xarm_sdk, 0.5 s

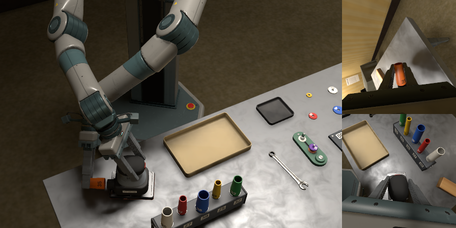R 776 117 113, 3 41 -91, 100 -8 0, 65. L 813 -38 35, 74 5 -67, -67 -8 -74, 30. Camera 1520 317 1240, -65 -9 -75, -16 99 2
right.set_servo_cartesian([776.3, 117.0, 113.5, -179.8, -24.0, 85.3])
right.set_gripper_position(434)
left.set_servo_cartesian([813.0, -38.2, 34.9, -132.1, -1.3, -84.7])
left.set_gripper_position(200)

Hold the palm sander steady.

right.set_servo_cartesian([776.3, 117.3, 106.1, -180.2, -23.8, 85.4])
right.set_gripper_position(367)
left.set_servo_cartesian([812.9, -26.0, 34.7, -132.1, -1.2, -84.7])
left.set_gripper_position(9)
